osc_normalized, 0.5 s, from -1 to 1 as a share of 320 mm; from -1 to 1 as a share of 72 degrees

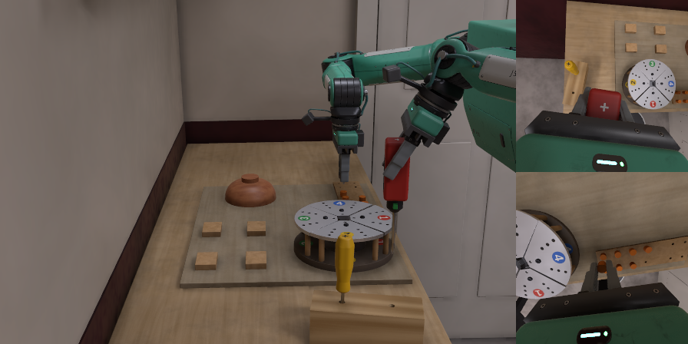R 449 -115 127, 0 0 -100, -6 -100 0, 17. L 452 306 288, 48 -11 -87, -22 -97 0, 42. Base. Camera 742 1323 635, -5 -95 -32, -100 6 -2

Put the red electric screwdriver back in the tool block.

[0.169, 0.283, 0.026, -0.002, 0.000, 0.000, 1.00, 0.077, 0.281, -0.068, -0.001, 0.001, -0.022, 0.43, 0.000, 0.000, -0.001]
